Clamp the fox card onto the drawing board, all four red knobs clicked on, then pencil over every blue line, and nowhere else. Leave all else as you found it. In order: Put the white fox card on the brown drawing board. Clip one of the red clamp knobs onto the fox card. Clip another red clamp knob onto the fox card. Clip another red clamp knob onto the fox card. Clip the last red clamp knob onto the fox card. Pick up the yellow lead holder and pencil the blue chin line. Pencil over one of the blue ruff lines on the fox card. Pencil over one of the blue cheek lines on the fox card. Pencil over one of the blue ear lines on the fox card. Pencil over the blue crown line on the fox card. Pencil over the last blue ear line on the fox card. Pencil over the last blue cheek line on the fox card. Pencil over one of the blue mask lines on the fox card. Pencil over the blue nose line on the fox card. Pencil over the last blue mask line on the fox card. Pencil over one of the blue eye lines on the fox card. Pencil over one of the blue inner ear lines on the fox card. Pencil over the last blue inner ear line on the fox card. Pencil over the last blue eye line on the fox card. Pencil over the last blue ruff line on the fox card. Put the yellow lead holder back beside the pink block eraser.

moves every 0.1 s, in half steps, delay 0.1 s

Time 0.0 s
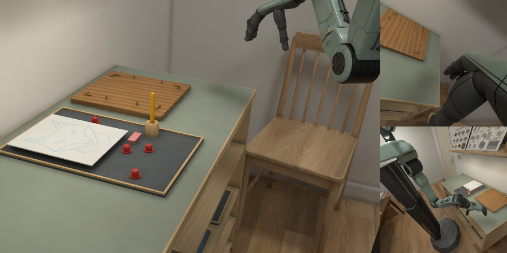C527 R568597606500600500423500564115t519487648i527625649m505626650r484626645e608583517

hold
B501500496
B503500484
B506500469
R501500502 B509500457
B511500450
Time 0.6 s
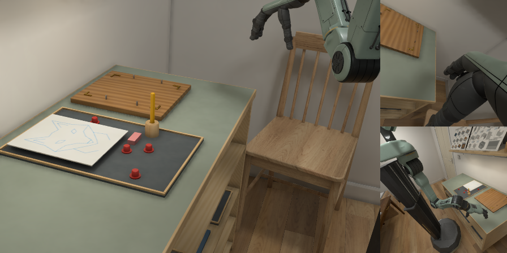C527 R576597612500600500429500570115t519487648i527625649m505626650r484626645e609583520

R501500502 B512499447
B511500450
B508500460
B506500473
B503500487
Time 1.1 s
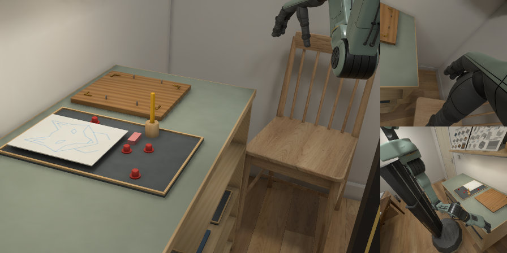C527 R593597622500600500441500581115t519487648i527625649m505626650r484626645e610583527

R497500500
hold
hold
hold
hold
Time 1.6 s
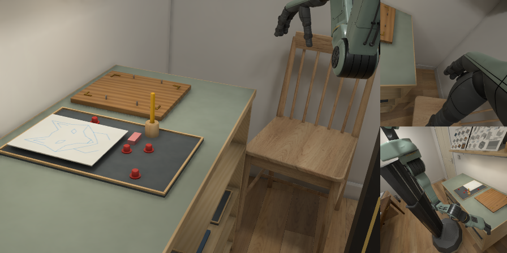C527 R594597622500600500442500581115t519487648i527625649m505626650r484626645e610583527

hold
Ri498500500m500485500r500494501
Ri495500500m500453488r500468498
Ri494500499m502434460r501430472
Ri495500499m503447444r503432442
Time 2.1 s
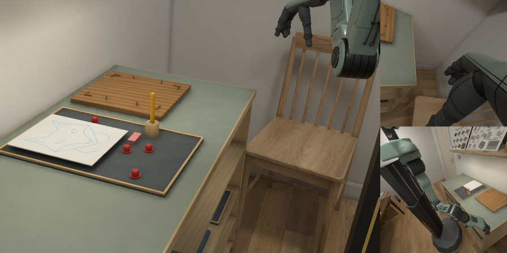C527 R593597622500600500442500581094t519487648i523625649m505577635r480586641e610583527

Rm503476455r506463443
Rr502493467
Rr500498491
Rr500499494
Rm500500499
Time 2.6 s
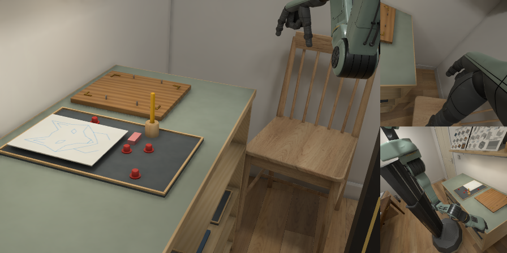C527 R593597622500600500442500581083t520487647i520625648m508553590r487547583e610583527

hold
hold
R480476503501490496500t500502501i499492502
R455460503501480490500t500505501i499488502
R421482503500464483500t500508501i500486501
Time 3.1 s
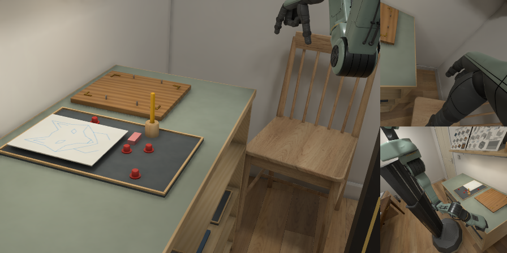C527 R589592623504600501436502577077t520489648i519618650m508553590r486548580e610582531

R391516498501450479500t500510501i500488500
R378530491504446476500t500510501i500490500
R376530483506444477500i500490500
R376528474507442479500t500504498i500490500
R380526467507444479500t500503498i500489500
